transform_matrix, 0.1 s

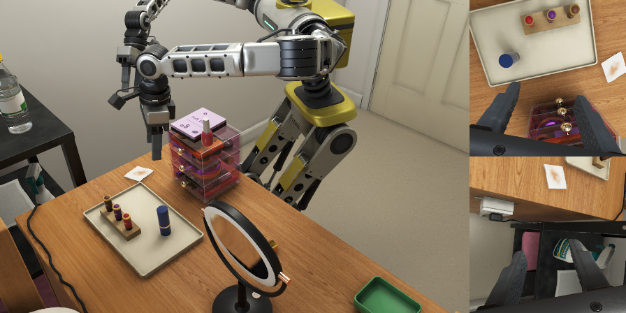R 531 -68 172, 28 52 -81, 56 60 57, 50. L 517 305 210, 13 0 -99, 1 -100 0, 63. Base. Camera 576 1144 794, -23 -76 -60, -95 30 -1
right matrix: -0.781 0.560 0.277 0.531 0.612 0.599 0.516 -0.068 0.123 0.573 -0.811 0.172; gripper: 0.050
left matrix: 0.991 0.009 0.131 0.517 0.009 -1.000 0.001 0.305 0.131 0.000 -0.991 0.210; gripper: 0.063
base: 0.000 0.000 0.000

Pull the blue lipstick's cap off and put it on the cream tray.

right matrix: -0.712 0.634 0.302 0.534 0.662 0.463 0.589 -0.039 0.233 0.620 -0.750 0.158
left matrix: 0.988 0.011 0.154 0.519 0.010 -1.000 0.004 0.338 0.154 -0.002 -0.988 0.182; gripper: 0.057
